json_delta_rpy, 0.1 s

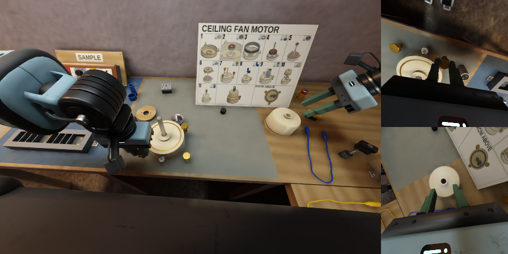R 521 -371 933, 12 49 -86, 97 -24 0, 40. L 345 164 897, 1 0 -100, -6 100 0, 23. Base. Camera 202 5 1249, 57 4 -82, 6 -100 0

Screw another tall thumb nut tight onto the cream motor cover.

{"left": {"position": {"x": -0.6, "y": -4.4, "z": 11.2}, "rotation": {"roll": 0.0, "pitch": 0.4, "yaw": 2.8}, "grip": 0.00}}
